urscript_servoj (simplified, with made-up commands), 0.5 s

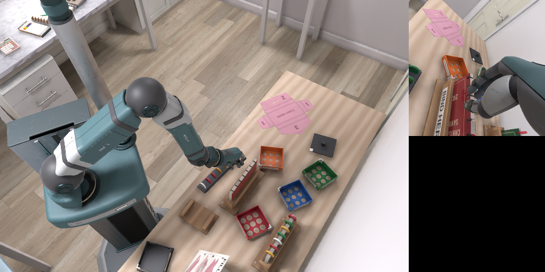R joints -88 50 119 -35 -10, 67 528 178, 11 15 -98, -12 98 13, 12, tips 15 33 124, 24 60 125, 6 60 125. Torso joints 819. Base. Camera 604 266 1285, -54 15 -83, 37 93 -7
servoj([-1.5417, 0.8753, 2.0794, -0.6038, -0.1831])
rq_move(224)
set_thumb([0.015, 0.033, 0.124])
set_index([0.024, 0.060, 0.125])
set_middle([0.006, 0.060, 0.125])
set_torso([0.819])
set_base([0.000, 0.000, 0.0000])

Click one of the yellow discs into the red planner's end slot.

servoj([-1.6995, 1.0684, 1.9502, -0.5979, -0.3241])
rq_move(225)
set_thumb([0.016, 0.033, 0.124])
set_middle([0.006, 0.059, 0.125])
set_base([0.000, 0.000, 0.0001])
